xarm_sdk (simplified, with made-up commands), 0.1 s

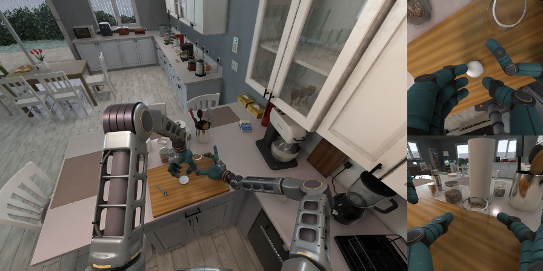R 870 44 99, 66 72 -21, 73 -68 0, 116, tips 0 -73 232, 37 164 207, 0 71 234, -37 164 207. L 734 157 154, 0 0 -100, -11 -99 0, 36, tips 0 34 232, 37 -31 235, 0 -31 234, -37 -31 234. Camera 63 1 1116, 73 1 -68, 2 -100 0
right.set_servo_cartesian([870.1, 44.0, 99.4, 179.6, -77.6, 47.6])
right.set_gripper_position(489)
right.move_thumb(0.0, -73.2, 232.0)
right.move_index(36.8, 164.2, 206.7)
right.move_middle(0.0, 71.1, 234.4)
right.move_ring(-36.8, 164.2, 206.7)
left.set_servo_cartesian([733.5, 157.4, 153.9, 180.0, 0.1, -6.2])
left.set_gripper_position(151)
left.move_thumb(0.0, 33.5, 231.8)
left.move_index(36.8, -30.8, 234.7)
left.move_middle(0.0, -30.6, 234.5)
left.move_ring(-36.8, -30.8, 234.5)

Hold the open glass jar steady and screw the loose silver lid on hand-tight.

right.set_servo_cartesian([870.1, 44.3, 99.5, 179.7, -77.7, 47.5])
right.set_gripper_position(487)
right.move_thumb(0.0, -73.2, 232.1)
right.move_index(36.9, 164.1, 206.7)
right.move_middle(0.0, 71.4, 234.4)
right.move_ring(-36.9, 164.1, 206.8)
left.set_servo_cartesian([731.8, 158.6, 134.6, 179.9, 0.1, -14.7])
left.set_gripper_position(185)
left.move_thumb(0.0, 38.0, 231.8)
left.move_index(36.9, -35.0, 234.7)
left.move_middle(0.0, -34.9, 234.5)
left.move_ring(-36.9, -35.0, 234.5)
